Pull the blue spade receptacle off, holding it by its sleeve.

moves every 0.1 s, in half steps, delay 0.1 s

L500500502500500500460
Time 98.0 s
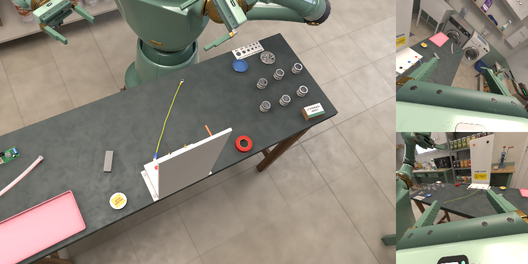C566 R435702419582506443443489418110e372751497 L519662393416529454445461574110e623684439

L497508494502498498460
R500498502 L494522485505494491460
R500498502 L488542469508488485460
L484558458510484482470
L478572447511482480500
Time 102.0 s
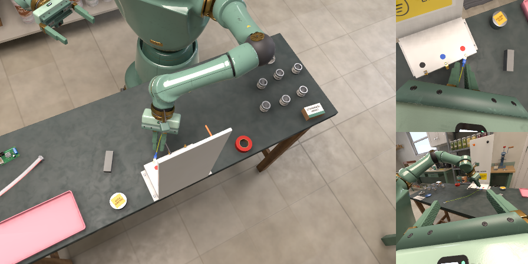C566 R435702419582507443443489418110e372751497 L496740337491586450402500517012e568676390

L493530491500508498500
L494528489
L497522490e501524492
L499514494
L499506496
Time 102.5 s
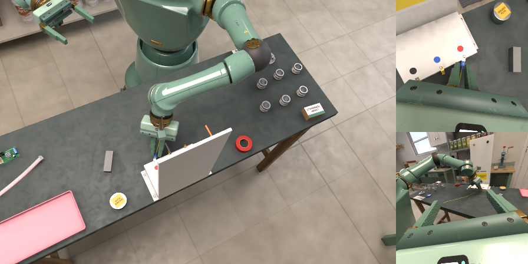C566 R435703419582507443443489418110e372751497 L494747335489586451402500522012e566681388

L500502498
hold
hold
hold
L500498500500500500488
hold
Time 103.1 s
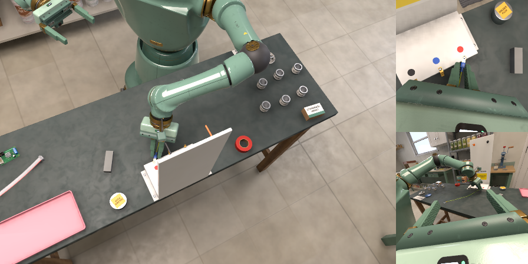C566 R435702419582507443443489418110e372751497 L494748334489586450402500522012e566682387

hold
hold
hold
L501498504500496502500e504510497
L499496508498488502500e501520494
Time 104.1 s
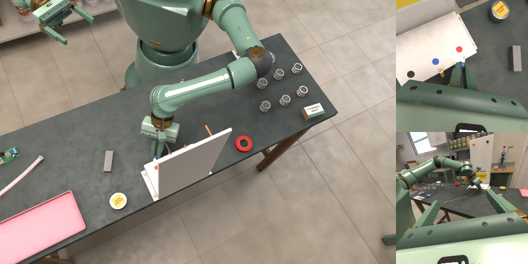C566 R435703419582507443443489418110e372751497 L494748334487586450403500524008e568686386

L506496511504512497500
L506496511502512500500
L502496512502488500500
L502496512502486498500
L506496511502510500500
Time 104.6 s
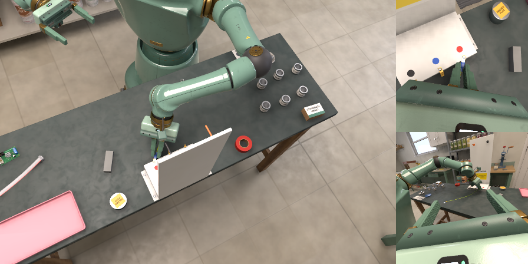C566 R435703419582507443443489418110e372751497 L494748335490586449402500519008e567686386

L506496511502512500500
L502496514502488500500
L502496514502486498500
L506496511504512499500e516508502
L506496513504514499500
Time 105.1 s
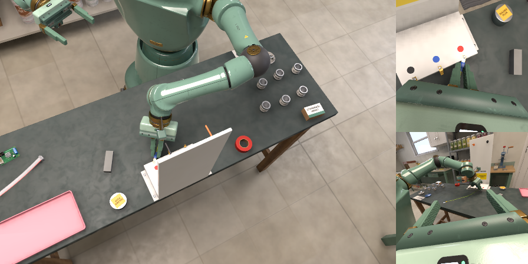C566 R435703418582506443443489418110e372751497 L494748335490585449402500520008e569686387

L502496514502488500500
L502496514502486498500
L506496511504512497500
L506496511504512499500
L502496514502488500500
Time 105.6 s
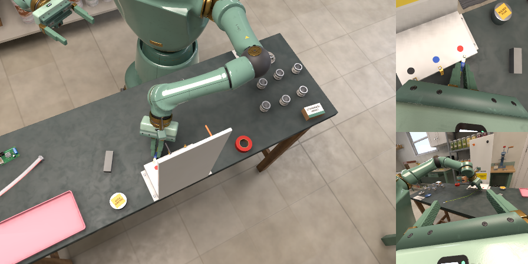C566 R435703418582507443444489418110e372751497 L494748335487586450403500526008e569687387

L502496514502486498500
L506496513502512498500
L506496513502512500500
L502496514502488500500
L502496514504486497500
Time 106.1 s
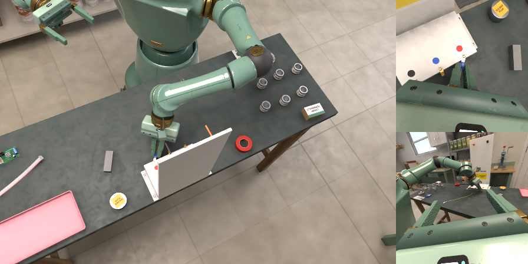C566 R435703418582507443443489418110e372751497 L494748335487585449403500524008e568686387

L506496513504512499500
L506496513502512500500
L502496514502488500500e490500497
L502496514502486498500
L506498511504512499500
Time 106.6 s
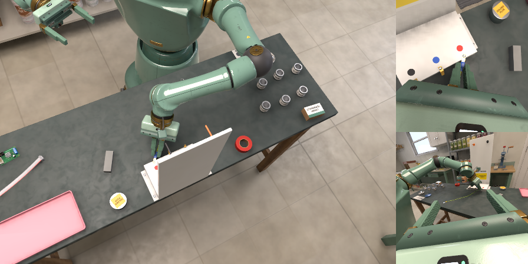C566 R435703418582507443443489418110e372751497 L494748335489585449402500521008e568686387

L506498513504512499500
L502496514502488500500
L502496514502486498500
L506498513504512497500
L506498513504512499500
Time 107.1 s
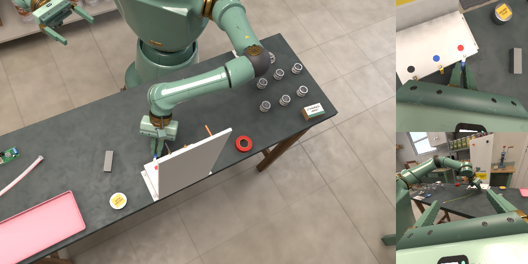C566 R435703418582506443443489418110e372751497 L494748335490585449402500520008e569686387

L502496514502488500500
L502496514502486498500
L506498511504512499500
L506498513504512499500e516510502
L502496514502488500500e490500497
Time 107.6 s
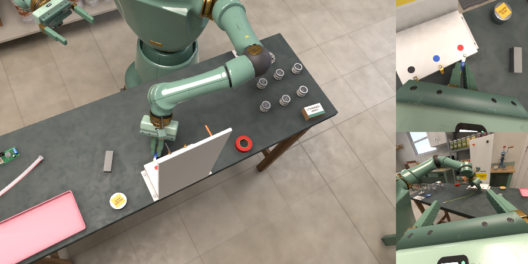C566 R435703418582506443444489418110e372751497 L494748335488585449403500523008e569686387

L502496514502486498500
L506498513504510499500
L506498513504512499500
L502496514504488499500
L502496514504488497500
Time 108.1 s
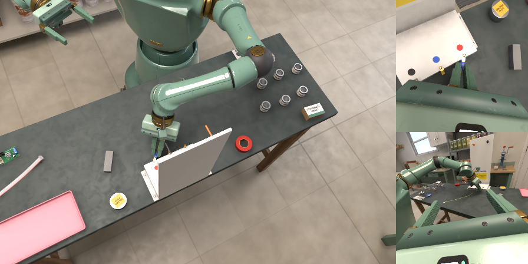C566 R435703418582507443443489418110e372751497 L494748335486585450403499525008e570686387

L506498511504512497500
L507498507500518500500
L505500503500500500500
L501500506502490500500
L501500504502492498500
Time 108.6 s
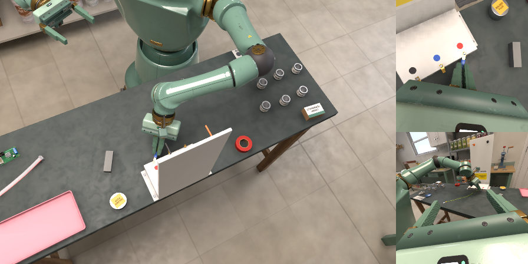C566 R435703419582507443443489418110e372751497 L495747337487586450403500525004e570686387

hold
hold
L501500504500500500510
L501500504500500500508
hold
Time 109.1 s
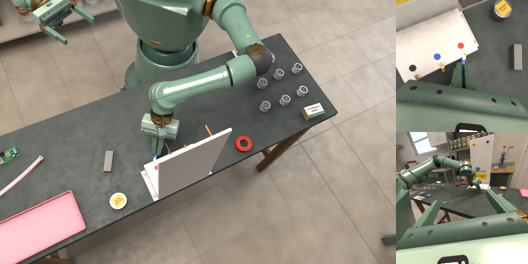C566 R435702419582506443443489418110e372751497 L495748337489586450402500522014e569685387

hold
L500498500
L499500496
L499502492
L499504490
L499502492
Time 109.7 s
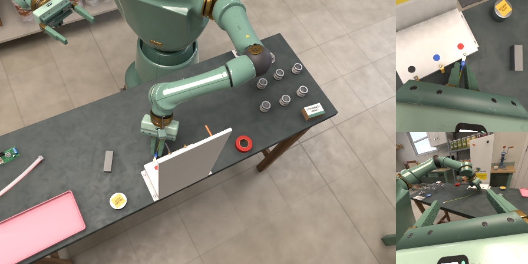C566 R435702419582507443443489418110e372751497 L494748336489586450402500522012e568685387

L499502496
L500500498
hold
hold
L500500500500500500487
hold
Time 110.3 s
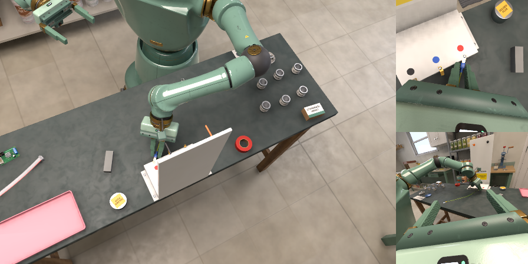C566 R435702419582506443443489418110e372751497 L494748335489586450402500522010e568686386

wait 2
L500500500500498500500
L499498504500490500500
L499498510500490500500e496502499
L504498512500508500500
L508498511502520502500
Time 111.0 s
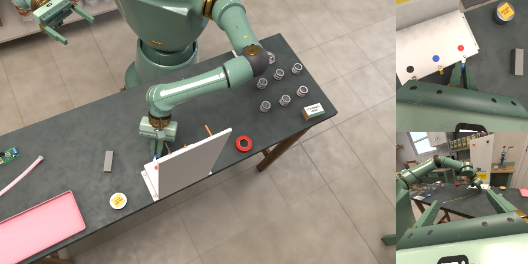C566 R435703418582507443443489418110e372751497 L494748335491586449402501518008e568686386

L504498512502502502500
L500496512502482500500
L502498512504498497500
L506498511504518497500
L504498512502502500500
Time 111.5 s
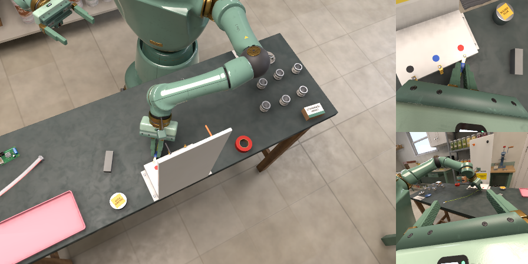C566 R435703419582506443444489418110e372751497 L494748335490586449402500520008e568686386

L500496512502482500500
L504498512502496500500
L506498511502518500500
L504498512502504500500e508504501
L499496508502484498500e485502496
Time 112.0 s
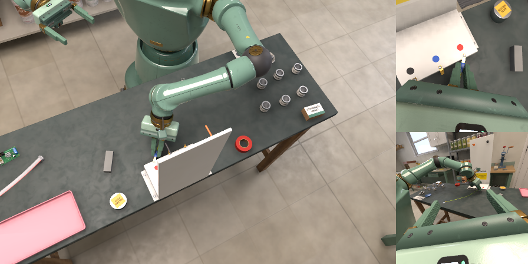C566 R435702419582507443444489418110e372751497 L495748336487586450403500525008e569686387

L498498502500496500500e498504498
L504498499500516500500
L504498501500502500500
L496498503500484500500
L496500503500498500500
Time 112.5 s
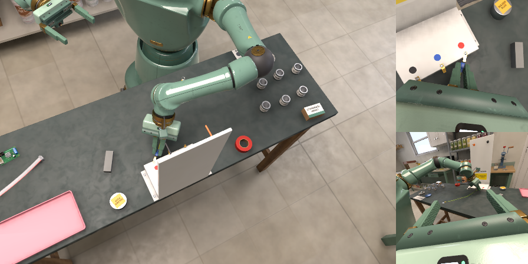C566 R436702419582507443443489418110e372751497 L495748337488586451403500523008e569687387

L506500501500518500500
L508498501500512500500
L500498502500494500500
L494498501500490500500
hold
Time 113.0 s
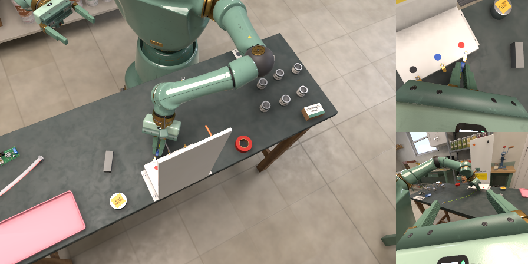C566 R435702419582507443443489418110e372751497 L495748337488586451403500524008e569686387

hold
hold
hold
L501500508506500499500
L504504516510500499500
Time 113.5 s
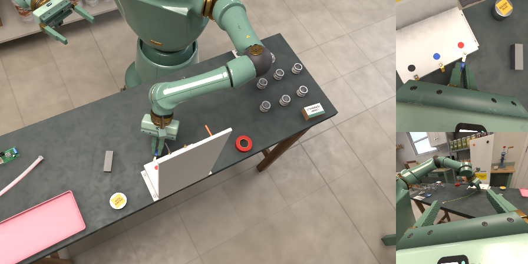C566 R435702419582506443443489418110e372751497 L495748337489586450402500522008e569686387

L505508518514500498500
L504514516514500496500
L501516510514500496500
L501516506512500496500
L501510504
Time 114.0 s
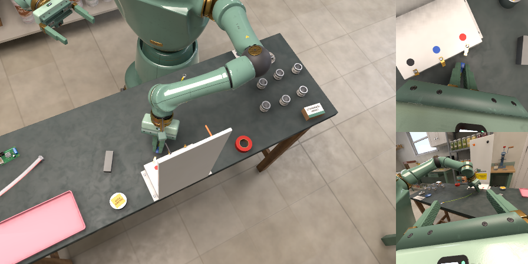C566 R435702419582507443443489418110e372751497 L495751340491591460402500522008e568686386

L500504502502500500500
hold
hold
L500500502
hold
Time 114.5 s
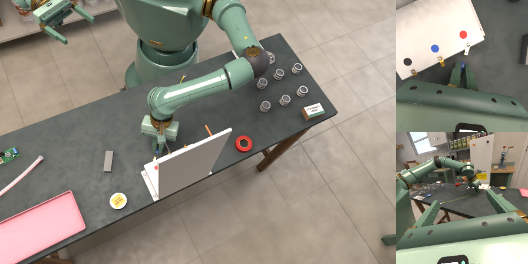C566 R435702419582507443443489418110e372751497 L495753340492593463402500522008e567687386

L502498502500500500519
hold
hold
L500500500
L500496500
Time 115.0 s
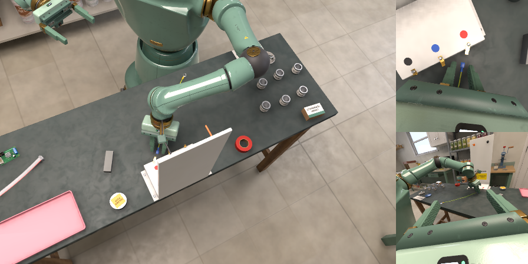C566 R435702419582506443443489418110e372751497 L495753340492593463402500522027e567687386

L501482506496500501500
L502462512492500503500e517488508
L503436524486500504500
L507418533482500505500
L508408541482500505500
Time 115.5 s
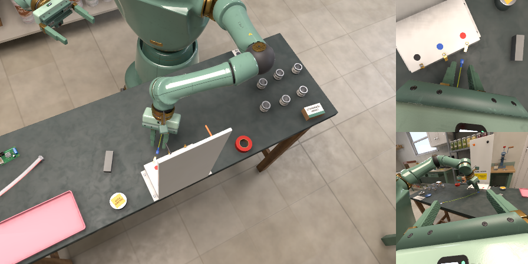C566 R435702419582506443444489418110e372751497 L496743343490590457402500522027e570684388

L508412545482500503500e528458526
L508428541484500502500
L507446533488498502500
L505468520492500501500
hold
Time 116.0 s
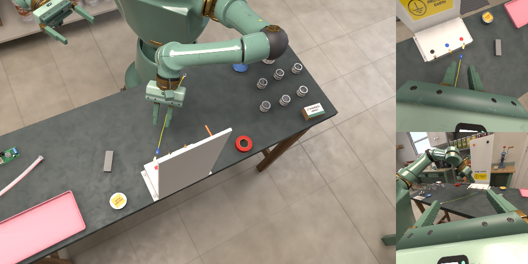C566 R435702419582506443444489418110e372751497 L498725353488582444402500522027e577673394

L500500500500500500500
hold
hold
hold
hold
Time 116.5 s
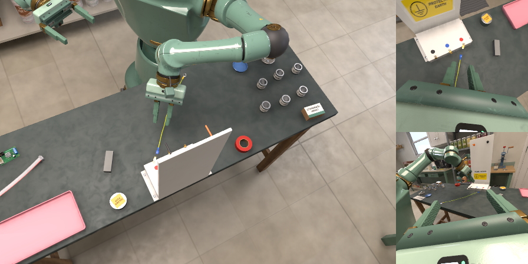C566 R435702419582506443443489418110e372751497 L498724353488582444402500522027e577673395

hold
hold
hold
hold
hold
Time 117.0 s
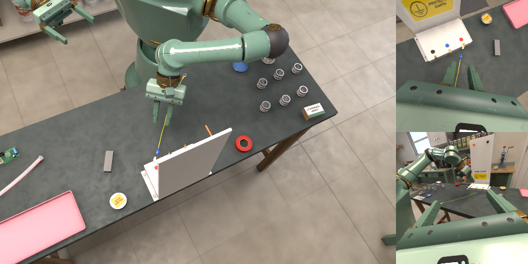C566 R435702419582507443443489418110e372751497 L498724353488582444402500522027e577673395

done
